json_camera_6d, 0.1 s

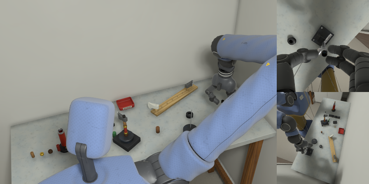R 384 60 1557, 6 76 64, 76 38 -52, 18, tips 0 -22 159, 15 21 160, -15 18 159. Base. Camera 1211, -5 -77 -64
{"arm": {"position": [0.384, 0.060, 1.557], "rotation": [0.642, -0.522, 0.562, 0.764, 0.380, -0.521], "gripper": 0.018, "thumb": [0.000, -0.022, 0.159], "index": [0.015, 0.021, 0.160], "middle": [-0.015, 0.018, 0.159]}, "base": [0.000, 0.000, 0.000]}

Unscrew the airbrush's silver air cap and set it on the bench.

{"arm": {"position": [0.382, 0.059, 1.559], "rotation": [0.894, -0.326, 0.307, 0.443, 0.554, -0.705], "gripper": 0.018, "thumb": [0.000, -0.021, 0.158], "index": [0.015, 0.020, 0.160], "middle": [-0.015, 0.019, 0.159]}, "base": [0.000, 0.000, 0.000]}
